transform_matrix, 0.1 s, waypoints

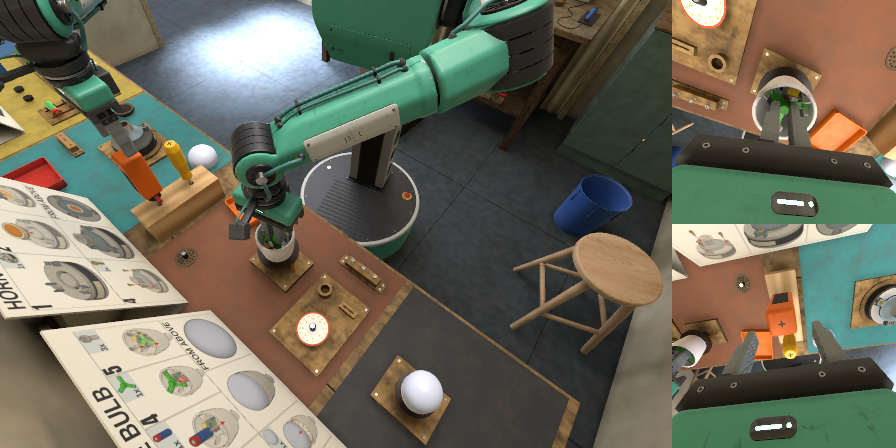R 717 -256 257, 0 1 -100, -25 -97 -1, 70. L 701 46 126, 1 0 -100, -2 -100 0, 11. Base. Camera 958 278 657, -52 -21 -83, -43 90 3
right matrix: 0.969 -0.246 -0.003 0.717 -0.246 -0.969 0.007 -0.256 -0.004 -0.006 -1.000 0.257; gripper: 0.070
left matrix: 1.000 -0.018 0.010 0.701 -0.018 -1.000 0.003 0.046 0.010 -0.003 -1.000 0.126; gripper: 0.011
base: 0.000 0.000 0.000

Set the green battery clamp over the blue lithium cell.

right matrix: 0.969 -0.246 -0.003 0.717 -0.246 -0.969 0.006 -0.257 -0.005 -0.005 -1.000 0.257
left matrix: 1.000 -0.024 0.008 0.701 -0.024 -1.000 0.000 0.046 0.008 -0.001 -1.000 0.124; gripper: 0.014
